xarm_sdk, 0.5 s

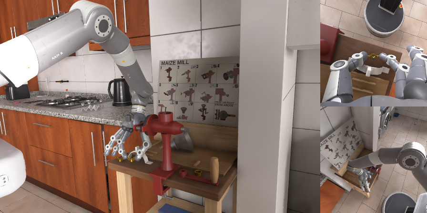R 577 47 37, -40 -13 -91, -38 93 3, 33, tips 0 -30 175, 30 98 174, 0 27 178, -30 98 175. Base. Camera 10 -628 389, 73 66 -18, 66 -75 -4
arm.set_servo_cartesian([577.0, 47.4, 36.9, 177.8, -24.5, -157.0])
arm.set_gripper_position(186)
arm.move_thumb(0.0, -29.5, 175.3)
arm.move_index(30.3, 97.9, 174.2)
arm.move_middle(0.0, 27.1, 177.6)
arm.move_ring(-30.3, 98.2, 175.2)
base.move(0.0, 0.0, 0.0)

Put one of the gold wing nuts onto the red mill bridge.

arm.set_servo_cartesian([574.3, 63.4, 62.2, 189.2, -21.7, -170.1])
arm.set_gripper_position(100)
arm.move_thumb(0.0, -15.5, 170.8)
arm.move_index(30.3, 95.2, 175.9)
arm.move_middle(0.0, 5.1, 169.6)
arm.move_ring(-30.3, 95.0, 176.5)
